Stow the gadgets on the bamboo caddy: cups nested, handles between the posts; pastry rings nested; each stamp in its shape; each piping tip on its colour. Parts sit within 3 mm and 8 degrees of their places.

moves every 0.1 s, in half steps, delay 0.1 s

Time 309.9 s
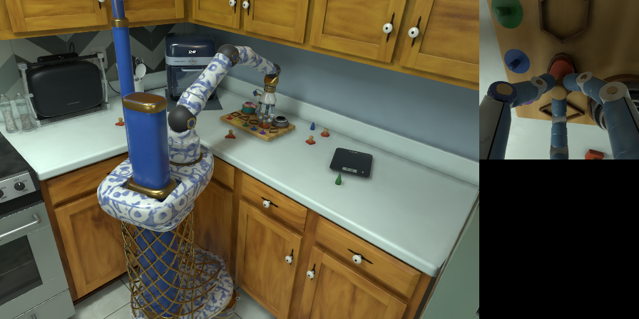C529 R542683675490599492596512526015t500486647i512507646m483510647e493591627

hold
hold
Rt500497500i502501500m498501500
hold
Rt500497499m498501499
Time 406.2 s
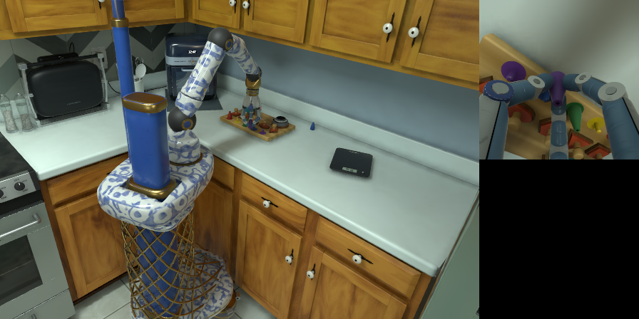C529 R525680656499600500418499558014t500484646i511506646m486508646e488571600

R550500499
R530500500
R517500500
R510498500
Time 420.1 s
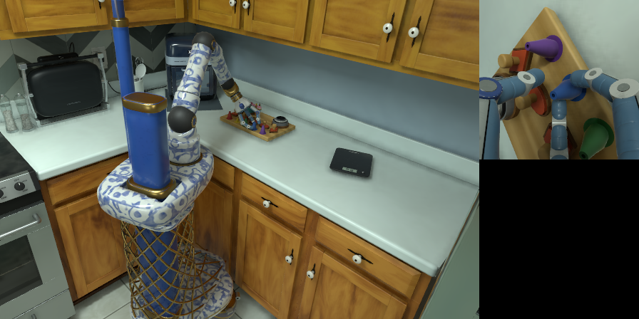C529 R529686666559576473432565534033t500474646i520512646m479512646e468581629

Ri504502501
hold
R500498500i500501500
R500488500t500503499i495497498m505497499
R500474500503500500500t500500501i499499500m501499500
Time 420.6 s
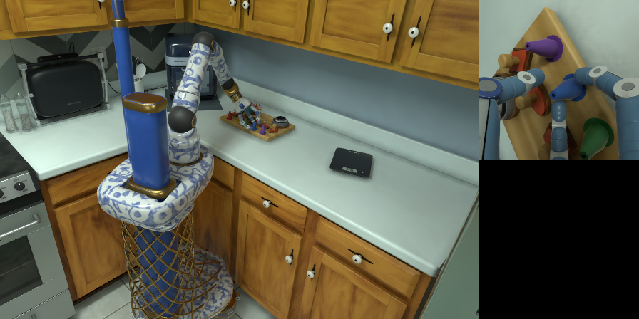C529 R529686666559576472432565534039t500474646i524514647m476514646e468580629

R499460504506502499500t500502499i497498499m503498499
R498450509508506499500t500499501i502501501m499501501
R499454519514512498500t500499500
R501466526520518497500m499501501
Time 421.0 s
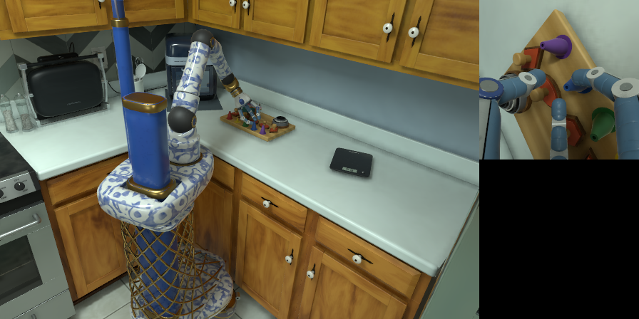C529 R529678667559577474433564537034t500475646i521512646m478512646e467577625

R502482534525522496500
R501490536528524496500
R500494537530526497500
R500494537528526498500
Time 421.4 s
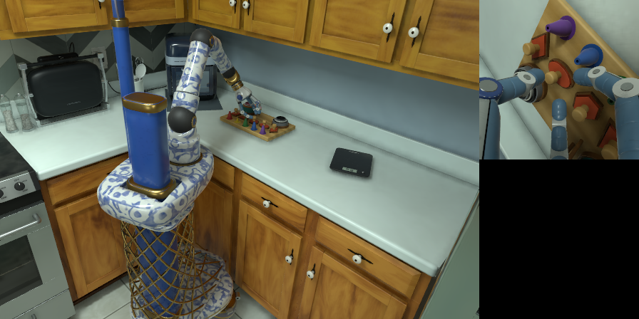C529 R529674673557579479442558557037t500474647i523513647m477513647e467576625

R502494538528524498500
R502494538528524498500
R500494537528526498500
R500496537527526500500
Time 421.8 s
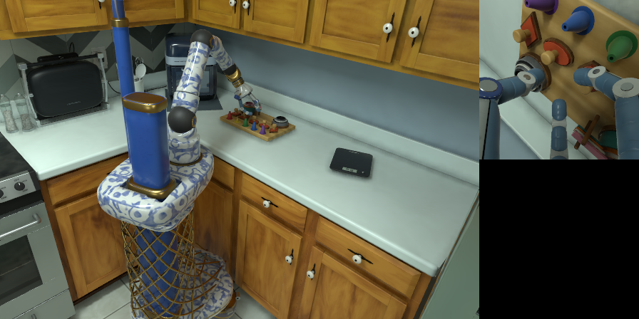C529 R529672682555582485455545577037t500474647i523513647m477513647e467578627

R502494538527526500500
R502494538527526500500
R500494537527526500500
R501494536529526501500
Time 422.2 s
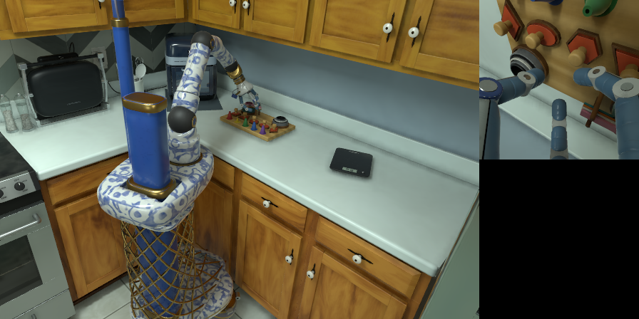C529 R529671690553584490472528592037t500474647i523513647m477513647e467580629

R503494537528526503500
R503494537528526503500
R503494537528526503500
R501492536528526503500
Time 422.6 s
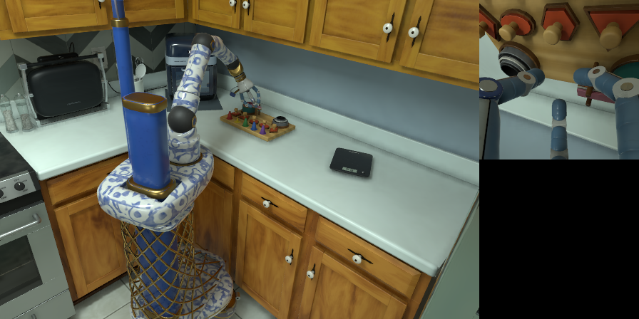C529 R529670698550586497490509599037t500474647i523513647m477513647e468582631

R503492537526526505500
R502496538525526506500
R503496537525528506500
R503494537525528506500
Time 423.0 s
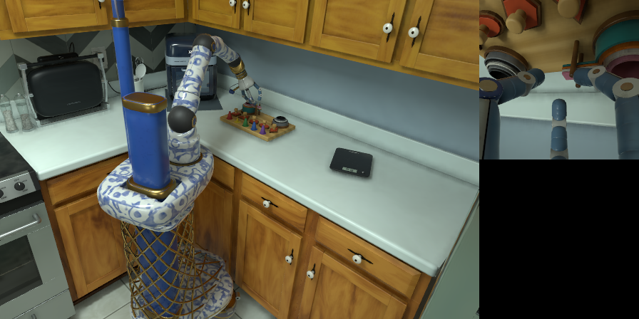C529 R530669706548588504510490599037t500474647i523513647m477513647e468584634

R503494537525526506500
R503496537525528506500
R504498535525528506500
R504500535524528508500
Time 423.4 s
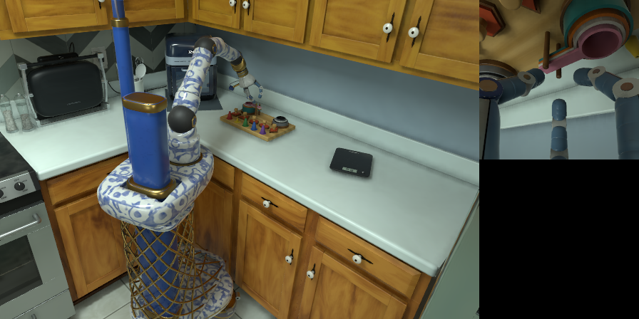C529 R530668714545589510531474592037t500474647i523513647m477513647e469588637

R503500537526526509500
R503502537526526509500
R502502534524528508500
R502504534523528509500
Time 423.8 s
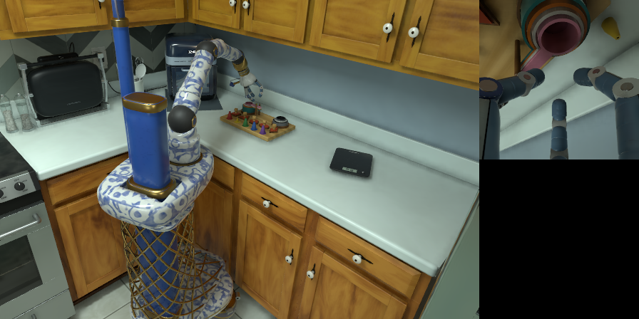C529 R531668722542589517550462578037t500474647i523513647m477513647e470591639

R504502535525528511500
R505502534525528511500
R505504534523526512500
R504506535523526512500
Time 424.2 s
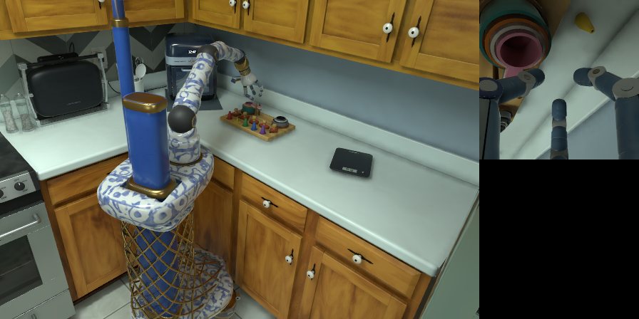C529 R531669729540589523567454558037t500474647i523513647m477513647e472596642

R504510535523526512500
R502516534522528514500
R502522534522528514500
R504522535522526514500
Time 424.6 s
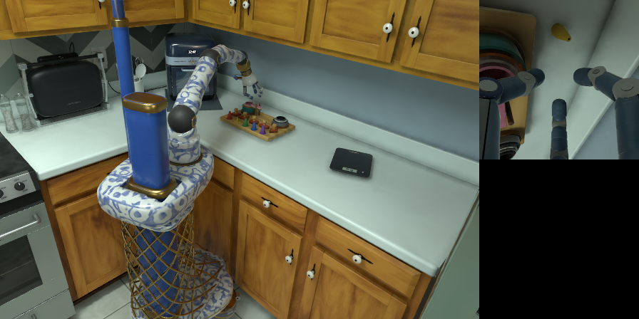C529 R532671736537588529581454536037t500474647i523513647m477513647e474602645

R505522534522526514500
R504522532523528517500
R504524532523528517500
R504522532521526515500
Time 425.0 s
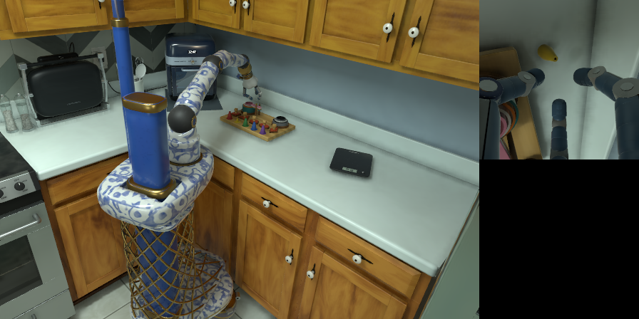C529 R533676744534587535591460511037t500474647i523513647m477513647e476609649

R505520531519524514500
R504518528518520513500
R503514520513514509500
R502508511508510506500
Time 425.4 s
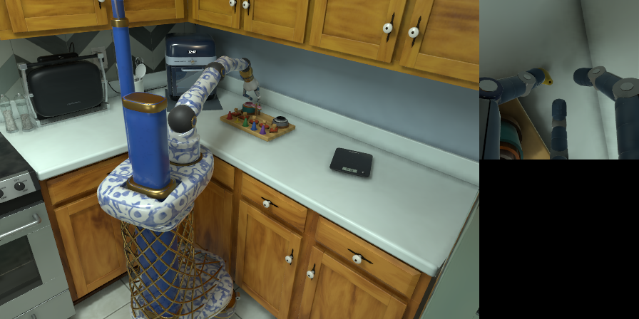C529 R533681750532585541595470490037t500474647i523513647m477513647e479617651

R501504506
hold
hold
R500498500
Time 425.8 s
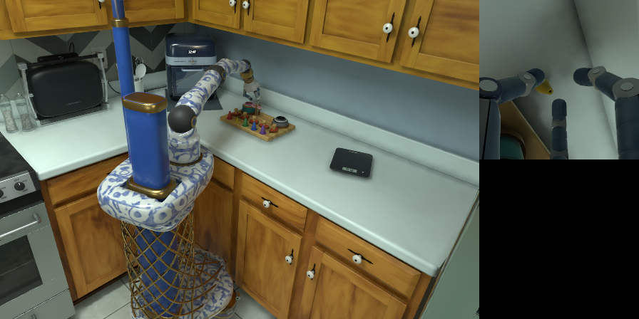C529 R533682752531585543595473484037t500474647i523513647m477513647e479620652

hold
hold
R506502495
R512506491
R513516492
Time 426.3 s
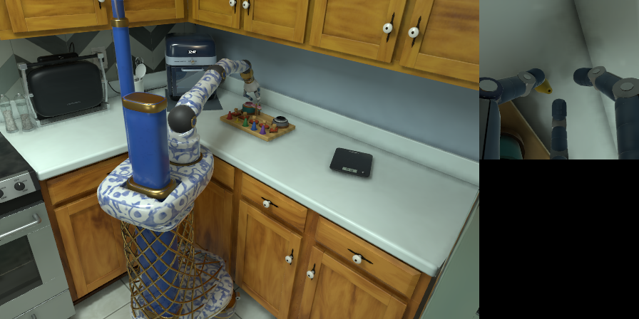C529 R534682751531585543595473484037t500474647i523513647m477513647e480620651

R509526494
R505540496
R501546498
R500540500502500501500
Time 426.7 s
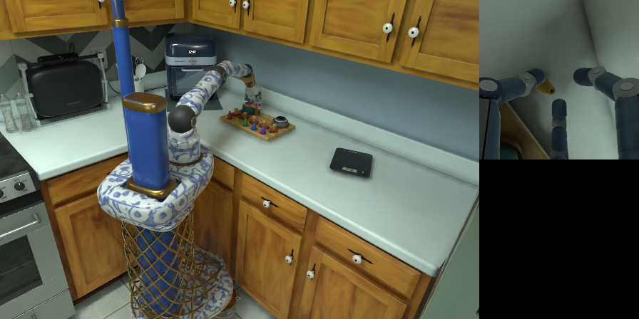C529 R536689750531585543595473484037t500474647i523513647m477513647e481621651

R499526502
R500512500
hold
hold
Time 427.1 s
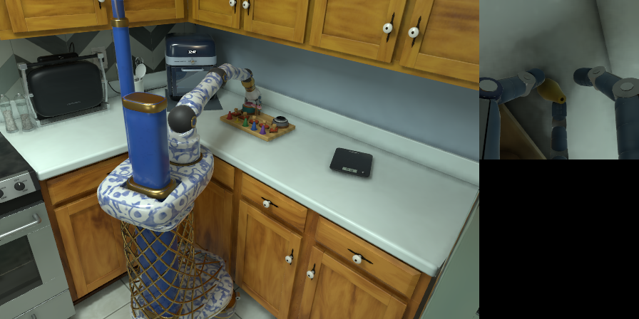C529 R536694750531585543595474484037t500474647i523513647m477513647e481623652

hold
Rt500503501m502498501
hold
Rt500503501m502498501
Rt500505500m503499501
Rt500506499
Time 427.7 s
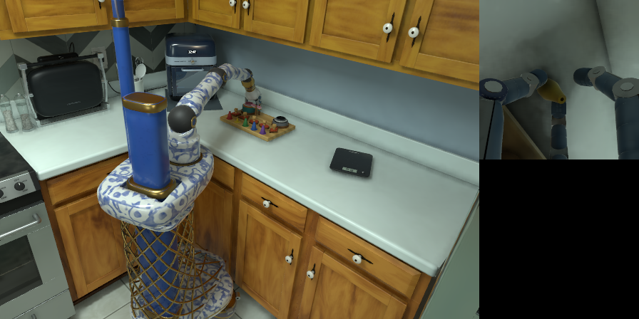C529 R536694750531585543595473484033t500477648i523513647m479512648e481623652

Rm503498500
Rm504498499
Rt500503499m504497499
Rt500504499m504497499
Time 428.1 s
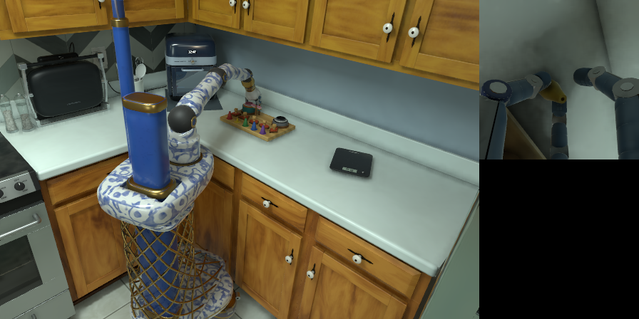C529 R536694751531585543595473484029t500481647i523513647m481511648e481623652

Rt500505499
Rt500506499
hold
Rt500504498
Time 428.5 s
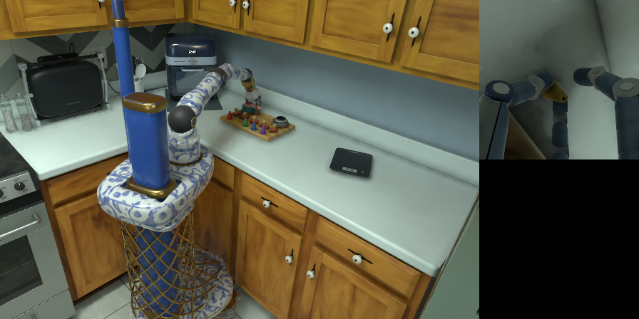C529 R536694751531585543595474484027t500484647i523513647m482512649e481623652

hold
hold
hold
hold
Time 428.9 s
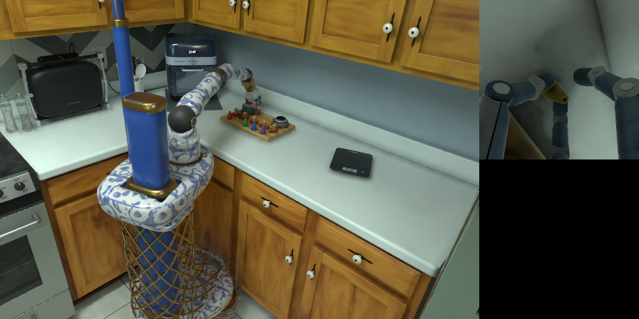C529 R536694751531585543595473484026t500484646i523513647m482512649e481623652

R500486500
R498472496500498500500
R493454482500492500500
R486440465500484500500
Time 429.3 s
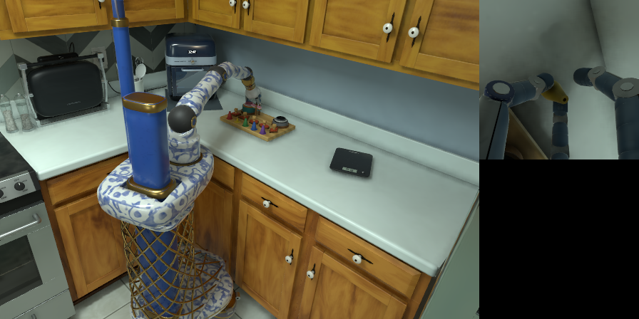C529 R536690750530585544595473485026t500484646i523513647m482512649e481621651

R476426445497474500500
R468424432497468500500
R466432428499466502500e516392420
R467446426499466502500e522412419
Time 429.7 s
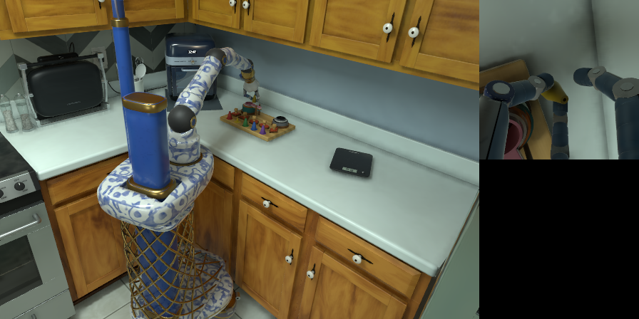C529 R530675739522584549596473503026t500485646i523513647m482512649e480599641

R468468425497464500500e525432422
R465488422497462500500
R463500418497460500500
R463504418499460502500
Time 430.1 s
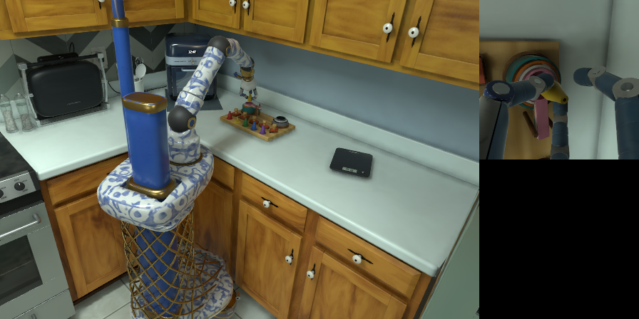C529 R523669723510584553592472528026t500485646i523513647m482512649e484583625

R463510418498460503500
R463518418496458502500
R465522420497458500500
R466524421499460502500
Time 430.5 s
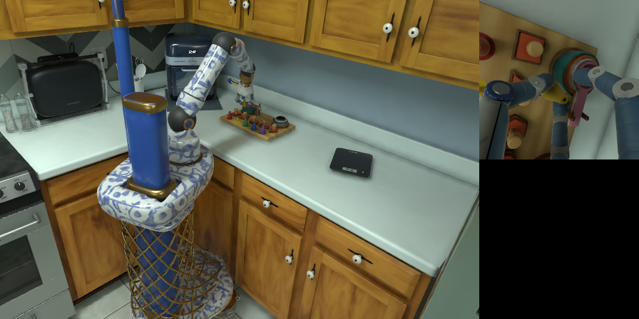C529 R514672706495585553580472553026t500485646i523513647m482512649e490576610

R470528426498464503500
R473530435498470503500
R480526456498478503500
R487518471499484502500
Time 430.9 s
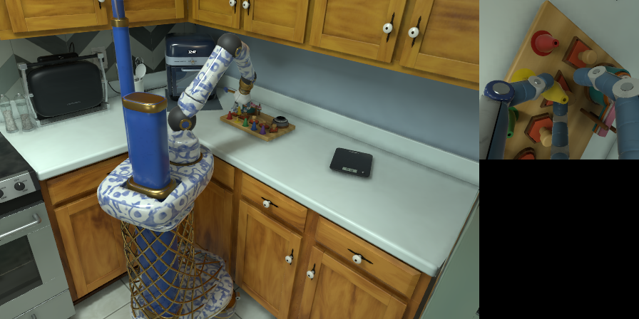C529 R508677692483585550566472570026t500485646i523513647m482512649e495575599

R493510482499490502500
R495506489499494502500
R498504493
hold
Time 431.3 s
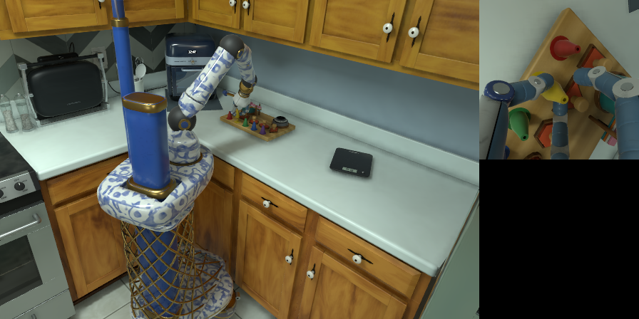C529 R506679688479585548561473574026t500485646i523513647m482512649e497576597

hold
hold
R503502500502498501500
R504506498
R503506500502500501500
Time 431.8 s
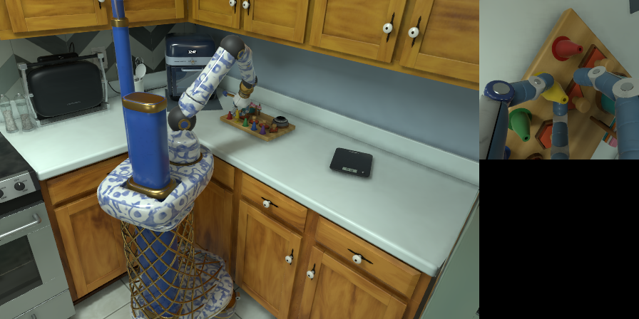C529 R506680688478585548561473575026t500485646i523513647m482512649e498576597

R500504500
R500504500
R500506500
R500506500
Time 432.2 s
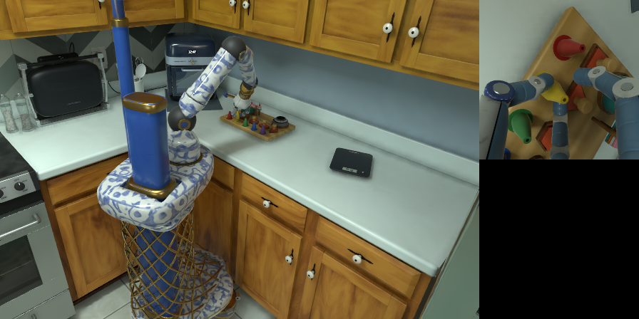C529 R506681688478585549561473574026t500485646i523513647m482512649e499577596

R500508500
R500518500
R500524500
R500520500
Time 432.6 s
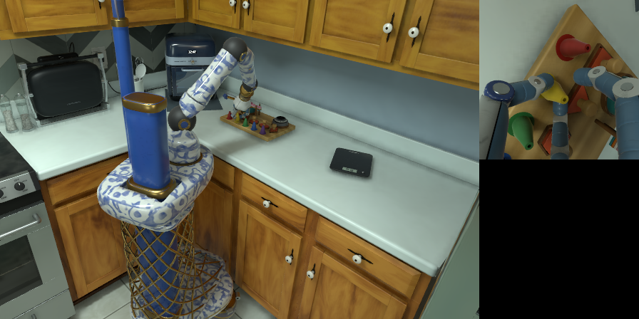C529 R506684688478585549561473574026t500485646i523513647m482512649e501578597

R500510500
R500504500
hold
hold
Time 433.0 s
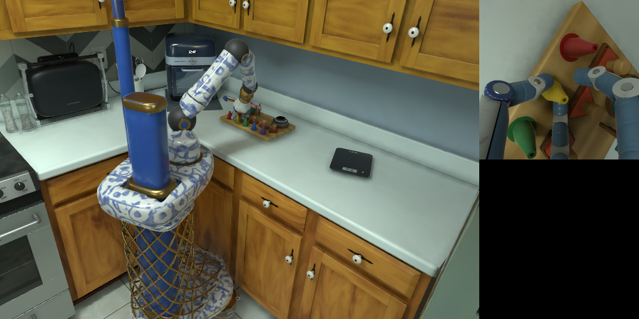C529 R507686688478585549561473574026t500485646i523513647m482512649e502580598

hold
hold
R498502499
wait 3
Rt500497499m497502500
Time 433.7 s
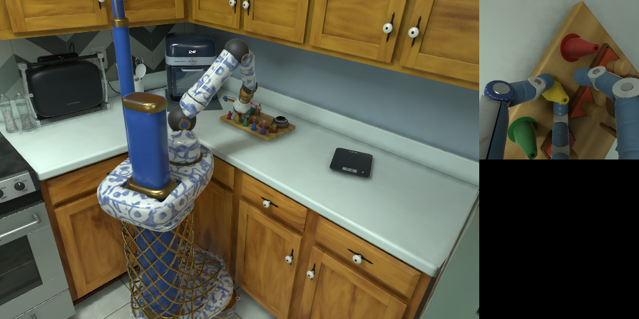C529 R506686688478585549561473574026t500485646i523513647m482513649e502580598

hold
Rt500497499
Rt500496499m497501500
Rt500495500
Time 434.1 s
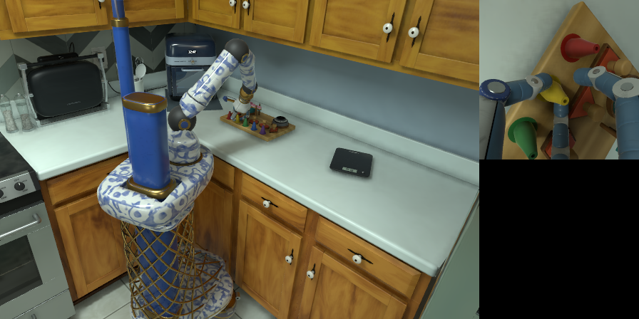C529 R506686688478585549561473574030t500482645i523513647m480515649e502580598

Rt500493501m497500499
Rt500492502m497500499
Rm497500499
hold
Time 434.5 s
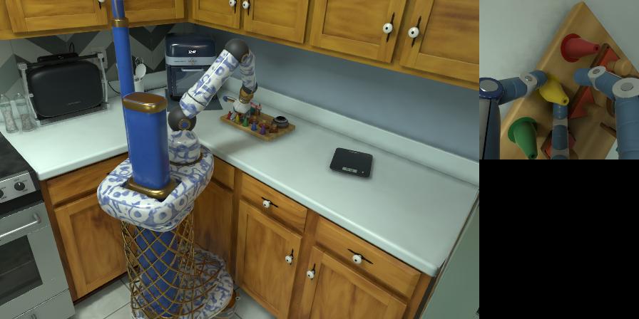C529 R506686688478585549561473574036t500475645i523513647m477515648e502580598

Rm499500499
hold
Rm500499499
R500498500t500497500i503502500m498501499
R500488500t500492500i508505500m493503499
R500476500t500487500i513508500m488506500
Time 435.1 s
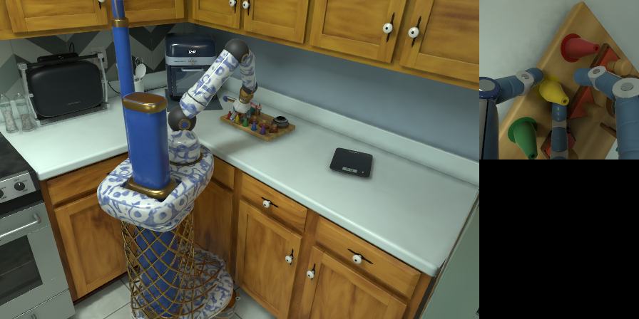C529 R506686688478585549561473574040t500471646i523513647m475514647e502580598

R497458498t500484500i515509500m485508500
R490444497t500482500i516509500m484509500
R469444495t500482500i516509500m484510500
R445452490t500486500i513508500m487508500
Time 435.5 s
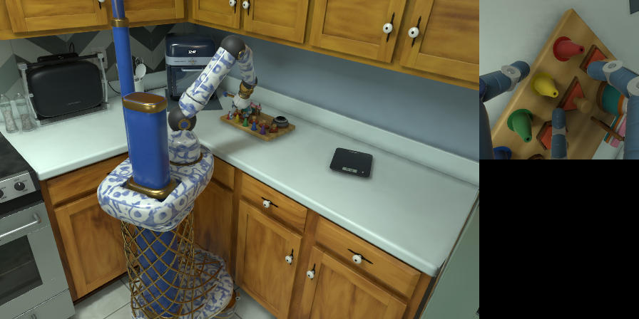C529 R505678688478585549561473574075t500454646i539522647m461522647e497575596

R426454483
R413452481
R407450481
R407452481i501500500
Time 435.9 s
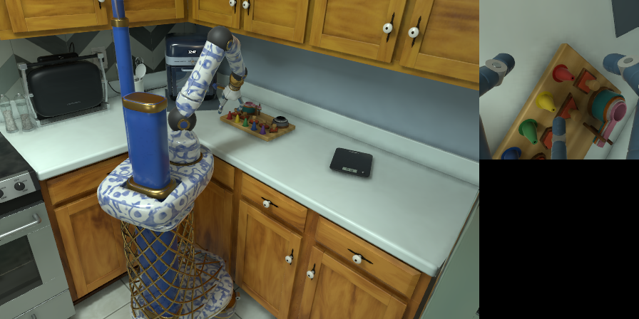C529 R491668685479584549561472574103t500440646i551530647m449530647e484567591

R414456482
R426460483
R447472488
R468482494
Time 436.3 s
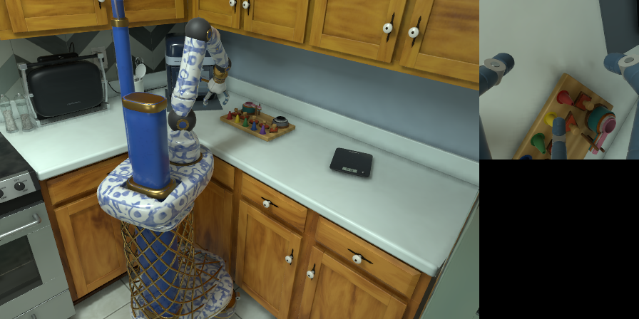C529 R473658681479585549561472574104t500440646i552530647m448530647e465560586

R484492498
hold
R500500500500500500500
hold
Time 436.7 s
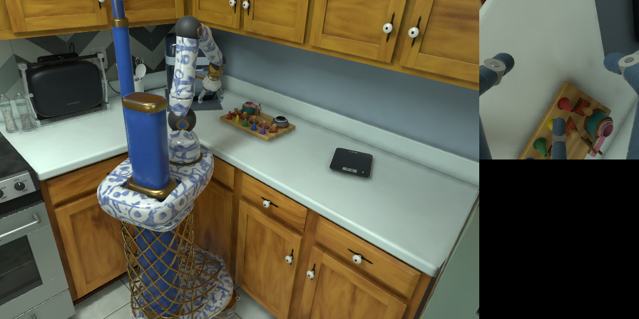C529 R469656680478584549561473574104t500440646i552530647m448530647e459559585

hold
hold
hold
hold
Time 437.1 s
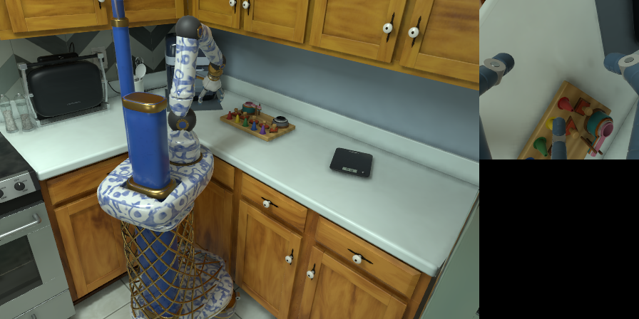C529 R469656680478584549561472574104t500440646i552530647m448530647e459559585

hold
hold
hold
hold
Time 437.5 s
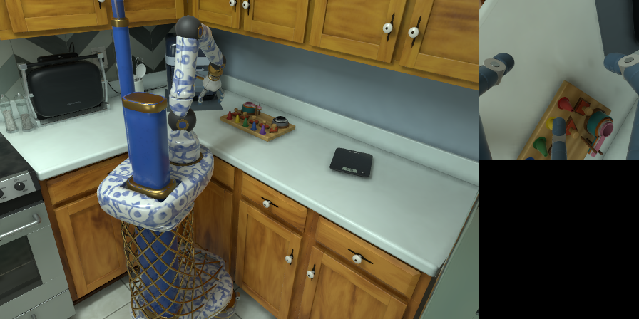C529 R469656680478584549561472574104t500440646i552530647m448530647e459559585

done
